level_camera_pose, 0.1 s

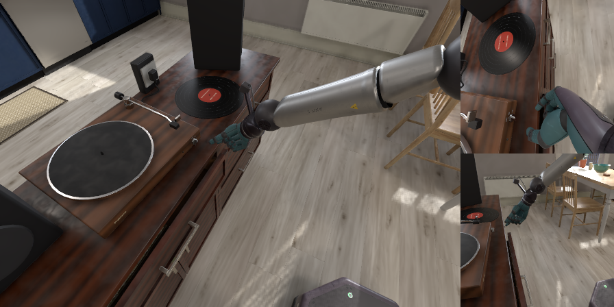R -35 542 488, -85 52 -5, 37 68 63, 24, tips 15 19 124, 15 74 125, 6 43 74, -10 40 66, -21 39 60. Camera 602, 1 78 63, 100 -2 0
R491635372415552495537568563024t500500500i500500500m500500500r500500500l500500500

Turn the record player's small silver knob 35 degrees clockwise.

R498633371415552494537568563024
